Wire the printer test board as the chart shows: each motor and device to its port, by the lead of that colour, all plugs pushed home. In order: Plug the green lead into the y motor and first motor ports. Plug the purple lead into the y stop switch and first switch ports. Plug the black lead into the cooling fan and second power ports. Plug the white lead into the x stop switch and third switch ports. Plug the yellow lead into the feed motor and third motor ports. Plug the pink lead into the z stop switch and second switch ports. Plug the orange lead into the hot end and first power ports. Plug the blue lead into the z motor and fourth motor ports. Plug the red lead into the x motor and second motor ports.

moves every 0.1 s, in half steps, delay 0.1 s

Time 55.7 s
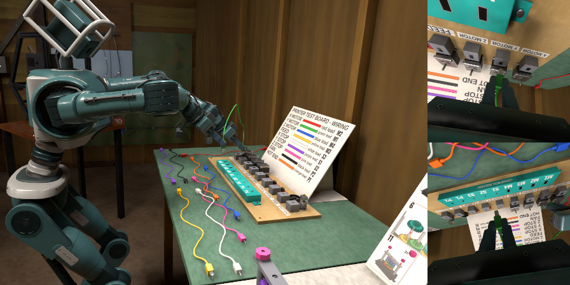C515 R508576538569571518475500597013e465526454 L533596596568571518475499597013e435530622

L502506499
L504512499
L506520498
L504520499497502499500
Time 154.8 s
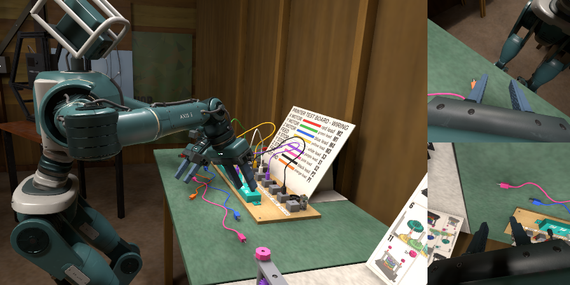C515 R520581447545589501438530573044e446533387 L471603516445573458442503581044e451565596

R481536495444454532500 L479496557500578496500e519472471
R484538493443454531500 L486496559500578494500e525450471
R488542492445454530500 L497500559502578495500e523434472
R494544490445454530500 L506502560502578495500e521426471
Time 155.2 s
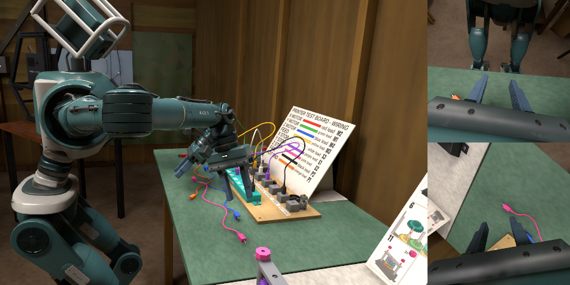C515 R516589446528593476412535534044e458526396 L467602528434575493494505600044e455558590

R498546488446454532500 L516504558500576496500e517426468
R505548490444454532500e562512566 L522506556500578494500e514426465
R508548493447456529500e558522568 L531508552500578494500e510428460
R511546496453460527500 L540510547500578496500e507436457
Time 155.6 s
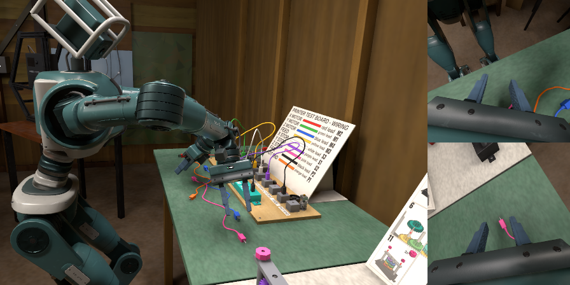C515 R516599444520583448402518491044e471525409 L470603540443577528548503588044e459543584

R512534498463468521500 L544510541500574496500e503452464
R509522501475478514500 L543510533500568496500
R504512500487488505500 L537508522499554496500
R500504500 L526506511499536498500
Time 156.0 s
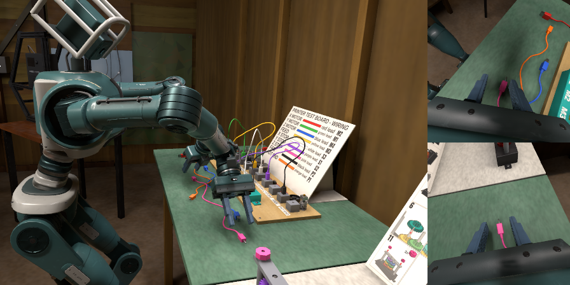C515 R518605444522571433405500468044e479528420 L479605548466578552584501554044e460533577

R500500500500500500500 L513502506499518498500
hold
R500500500 L501500502
hold
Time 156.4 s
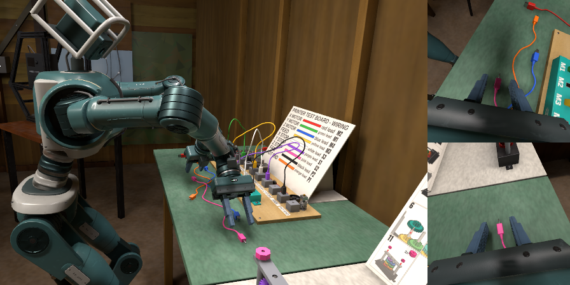C515 R518606444523571433405500468044e480528421 L481606549473579555590500543044e460532576

hold
hold
R501508502500502500478 L502508499500504500478
R503518503 L503518501500508500500
R503530503 L503530501
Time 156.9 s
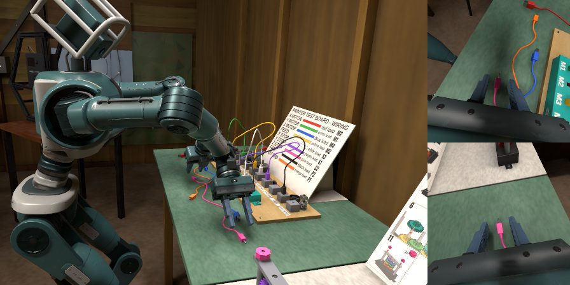C515 R518607444522571433405500469037e480529422 L481607549474579556591500542034e460533576

R503536503 L503536501502504499500
R501532502 L500534500
R500524500e502522499 L500526500
R500516500e500524494 L500518500
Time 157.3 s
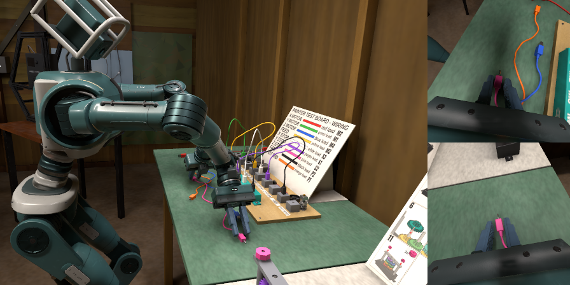C515 R519613444522571433405500469022e482532424 L482614549476578557592500539022e460537575

R499510498e498516494 L500510500
R500506500e499508496 L500506500e500504500
L500506500498500501500e501502497
hold
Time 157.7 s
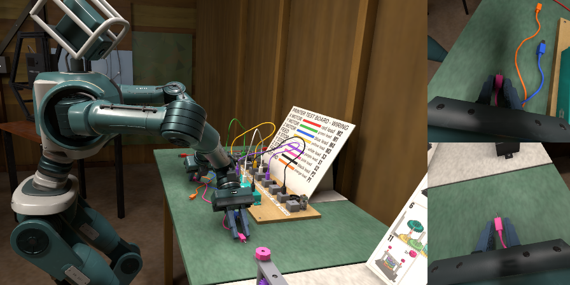C515 R518615444522570432405500469022e481536423 L482615549476578557592499539022e460538574

hold
R500502500501500502478 L500504500498500501478
hold
hold
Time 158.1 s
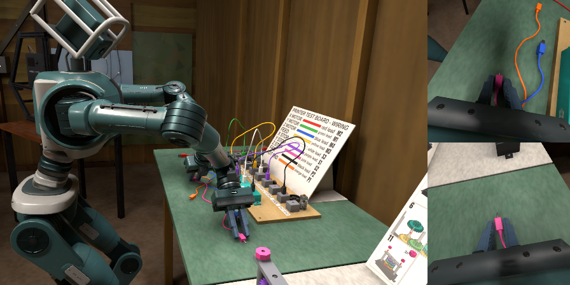C515 R519615445522570433405500469015e481536423 L482615549476578557592499539017e460538574

hold
hold
L497502499
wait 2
R498496501 L497496499
R498486501502500499500 L499486498
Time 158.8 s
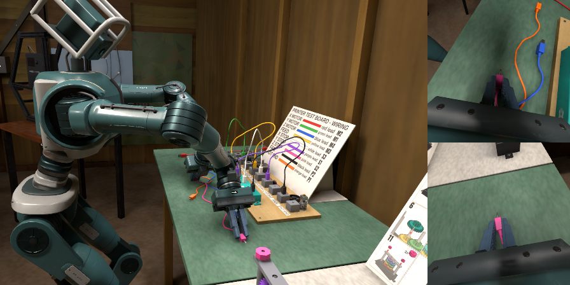C515 R519615445522570433405500469013e481536423 L482615549476578557592500539013e460538574

R497468508505504496500 L502466499497496493500
R492452518512510493500 L503448497492490486500
R482438537525520486500 L509432495485480473500
R477428556537532479500 L513424490480470460500e480432555
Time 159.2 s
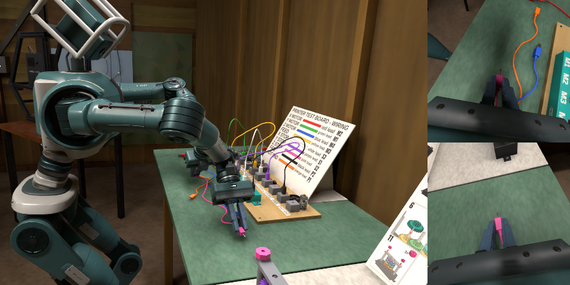C515 R518609446522573435404503472013e480533421 L482609549478581554591496542013e460533578

R472422573546540474500 L517418489477462451500e473428562
R472424584551544472500 L522420489473460446500e466432562
R476436587553544471500 L529430491470458445500e464444561
R481450589555544470500 L534442493470458445500
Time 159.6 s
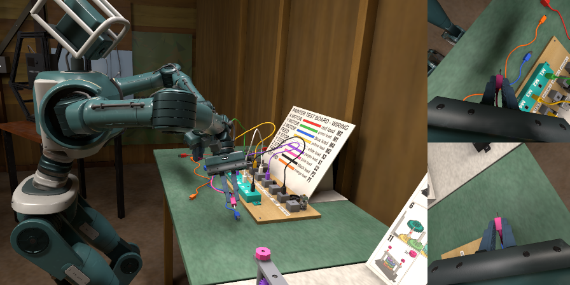C515 R512593460521587455403525502013e477528416 L486592547496593537573477564013e454519590

R487472589553544471500e497492497 L534458500472458444500
R490488590555546470500 L536468503471460442500
R493498588555546470500 L537476507472460444500
R498504582555544470500 L537480512472458444500
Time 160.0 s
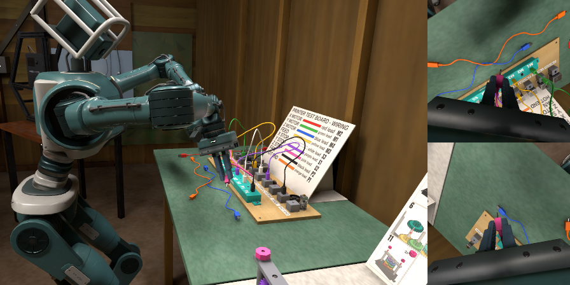C515 R509586479531594482417535543013e476526415 L493582546527594520539470587013e447512601

R501506579555544470500 L534482517472458444500
R502508577555544470500 L530484523472460444500
R504510571552544469500 L527488526473460446500
R508514565551544472500 L523490527474464450500e495520521
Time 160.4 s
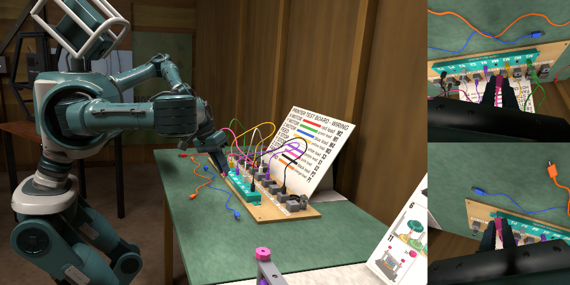C515 R508587495548588506444525579013e478531417 L500578550558580516500481598013e443512608

R518520557546538474500 L518492523480472460500e499516513
R533524547537530479500 L509494518485480473500e500512506
R554532535523518487500 L504498509493490488500
R570534526512508493500e509524524
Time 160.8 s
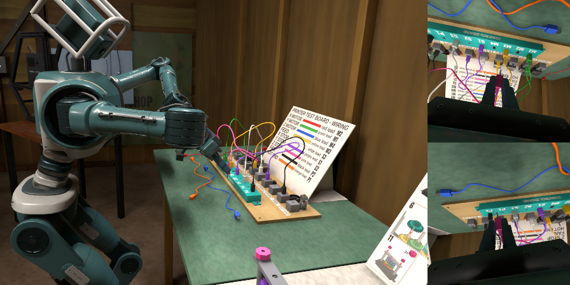C515 R512591508566574516471505596013e482539424 L503577554575563519477499597013e442515611

R581528522e509510524
R584516519e509506522 L500500500500500500500
R584508517500500500500e509500524
R580504514
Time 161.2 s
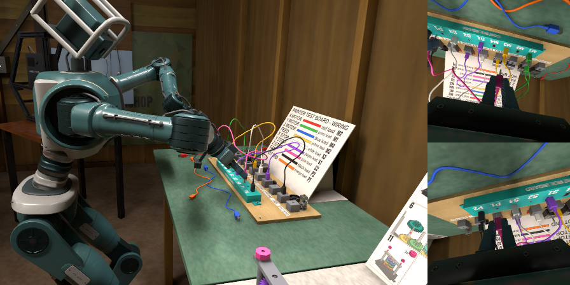C515 R528596513568571518475500597013e484543429 L503577555576562519476500597013e442516611

R577500511
R569498507
R560498505
R551498504
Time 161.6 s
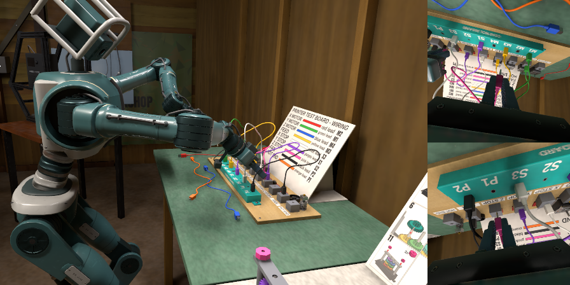C515 R544597516568571518475500597013e486543435 L503577555576562519476500597013e442516611

R535498502
R522498502
hold
hold
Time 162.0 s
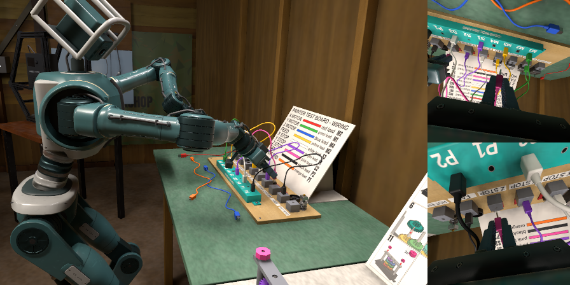C515 R552597516568571518475500597013e487544438 L503577555576562519476500597013e442516611

hold
hold
hold
hold
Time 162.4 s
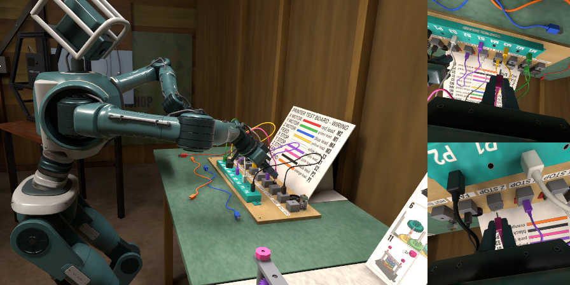C515 R552596516568571518475500597013e487544438 L503577555576562519476500597013e442516611

hold
R502504499502500499500e501496502
R504510499
R504516500502500499500
R502518499502500499500
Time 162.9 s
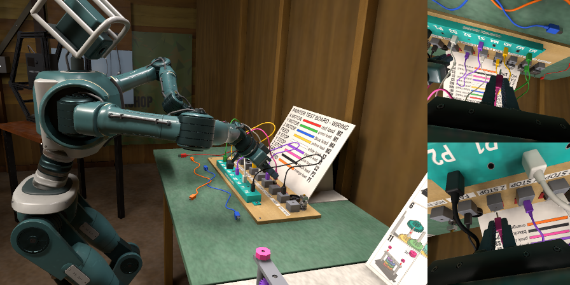C515 R552598516569570518475499597013e487543438 L503577555576562519476500597013e442515611

R500516500
R500514500
R500512500
R500508500
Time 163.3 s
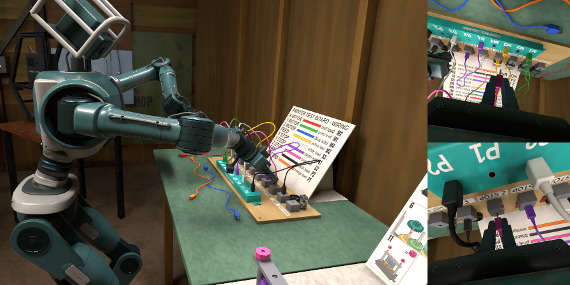C515 R553601516569570519475498597013e487545438 L503577555576562519476500597013e442515611

hold
hold
R502514499502500499500
R503524501
R503528501500500500500
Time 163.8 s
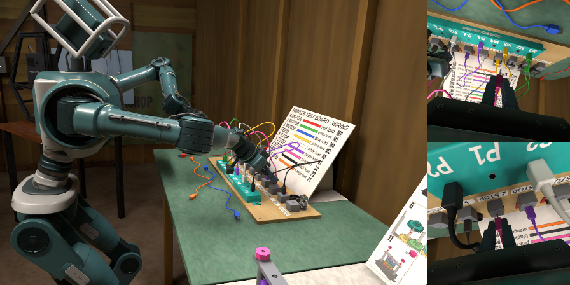C515 R553601516569569519475498597013e487546438 L503576555576562519476500597013e442515611

R504526500499500503500
R505524502498500507500
R505524502497500510500
R505516502499498509500
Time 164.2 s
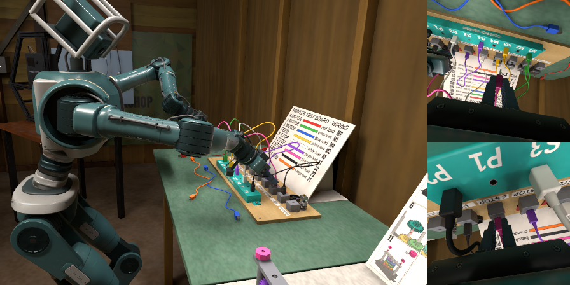C515 R553603516569570519476498597013e487547439 L503576555576562519476500597013e442515611

R504514500498498507500
R500508500500500500500
R497500499502500493500
R497498499
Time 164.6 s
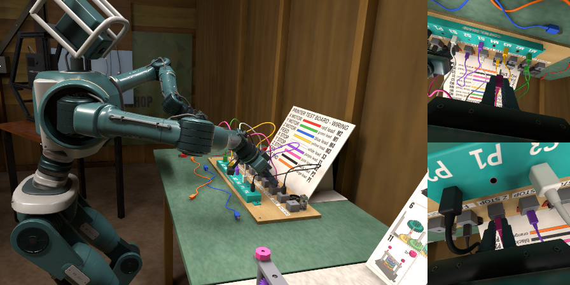C515 R553603516567572519475498597013e487547439 L503577555576562519476500597013e442516611

R498498501501500497500
hold
hold
hold
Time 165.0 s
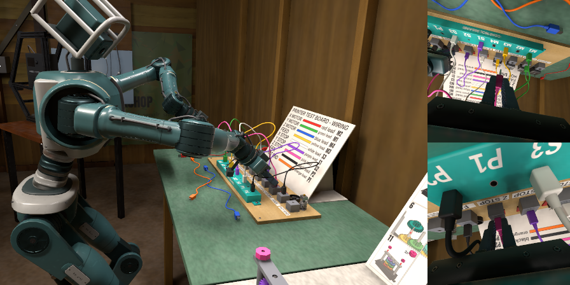C515 R553603516569570519475498597013e486547438 L504577555576562519476500597013e442515611

hold
R498498501500500500513
hold
hold
